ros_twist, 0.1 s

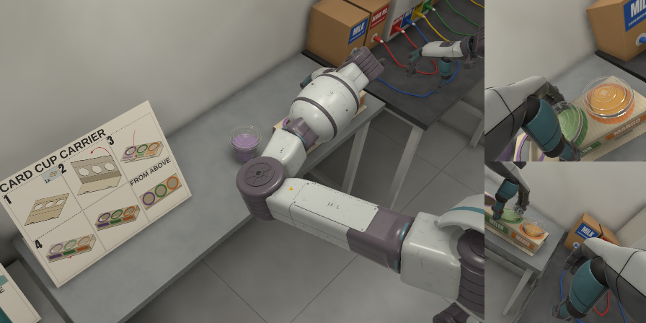R 638 -359 970, 9 1 -100, 98 16 9, 75, tips 21 10 153, 30 106 155, 6 105 155. L 768 -62 928, 0 0 -100, -99 -14 0, 86, tips 21 -2 154, 30 -111 155, 6 -106 154. Base. Camera -16 805 1982, 53 -38 -76, -58 -82 0

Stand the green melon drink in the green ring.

right_twist: {linear: {x: 0.000, y: 0.000, z: 0.000}, angular: {x: 0.00, y: 0.00, z: 0.00}}
right_gripper: {position: 0.075}
right_thumb: {thumb_x: 0.000, thumb_y: 0.000, thumb_z: 0.000}
right_index: {index_x: 0.000, index_y: 0.000, index_z: 0.000}
right_middle: {middle_x: 0.000, middle_y: 0.000, middle_z: 0.000}
left_twist: {linear: {x: 0.000, y: 0.000, z: 0.000}, angular: {x: 0.00, y: 0.00, z: 0.00}}
left_gripper: {position: 0.089}
left_thumb: {thumb_x: 0.000, thumb_y: 0.022, thumb_z: -0.004}
left_index: {index_x: 0.000, index_y: -0.025, index_z: 0.000}
left_middle: {middle_x: 0.000, middle_y: -0.029, middle_z: 0.000}
cmd_vel: {linear: {x: 0.000, y: 0.000}, angular: {z: 0.00}}
